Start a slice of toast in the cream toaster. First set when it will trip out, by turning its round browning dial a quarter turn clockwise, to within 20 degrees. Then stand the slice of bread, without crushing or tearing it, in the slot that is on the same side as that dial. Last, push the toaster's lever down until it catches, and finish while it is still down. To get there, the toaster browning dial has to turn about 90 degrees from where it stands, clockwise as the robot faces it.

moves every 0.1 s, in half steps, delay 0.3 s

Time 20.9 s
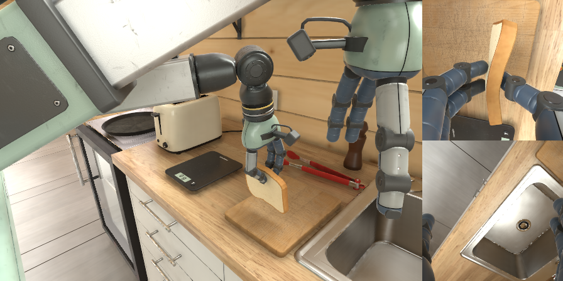C523 R540534313500600500518500598126t500425646i512574647m488574647e518483311 L528576376514598512425519437006t500511645i512487647m488487647e494519368

L499490516500494498500
L500482535497488496500
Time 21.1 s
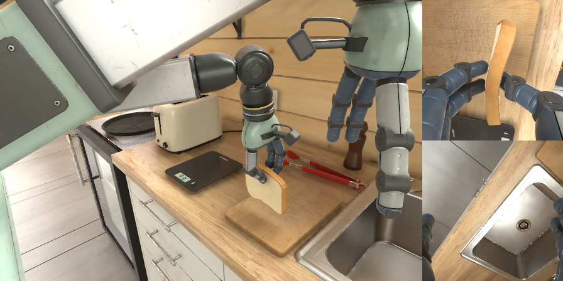C523 R540534313500600500518500598126t500425646i512574647m488574647e518483311 L528576376514598512425519437006t500511645i512488647m488487647e494519368

L501474553497484496500
L501464575495476495500
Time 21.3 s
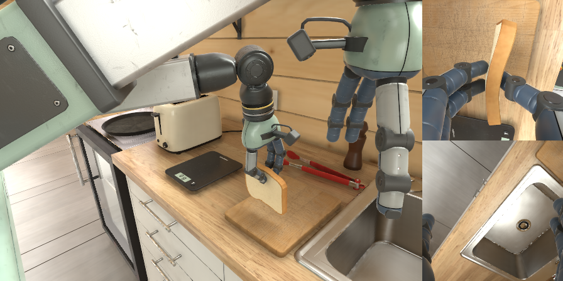C523 R540534313500600500518500598126t500425646i512574647m488574647e518483311 L528576376514598512425519437006t500511645i512488647m488487647e494519368

L498456592495470495500
L494450607495466493500
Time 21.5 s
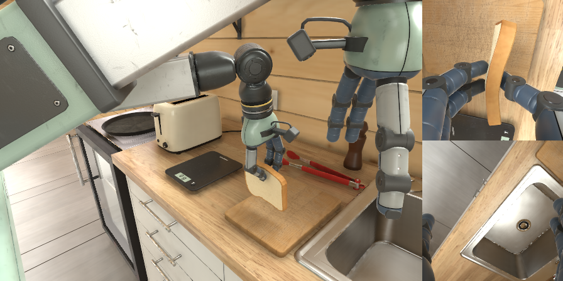C523 R540534313500600500518500598126t500425646i512574647m488574647e518483311 L528575378515598512427519435006t500511645i512488647m488487647e494518370

L491446611495466493500
L487446614494464491500
